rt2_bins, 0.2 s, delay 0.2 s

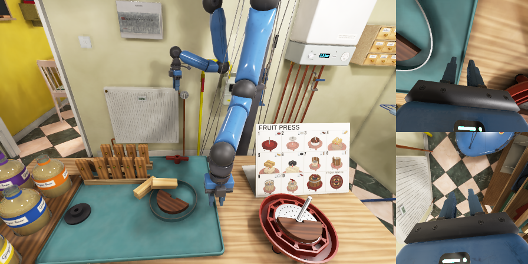R 284 -267 199, 0 0 -100, 0 100 0, 30. L 407 542 43, -1 0 -100, -94 34 1, 28. Base. Camera 674 908 617, -37 -76 -53, -91 41 5

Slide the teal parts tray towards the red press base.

0 128 128 128 128 128 128 174 128 128 120 128 128 128 180 128 128 128
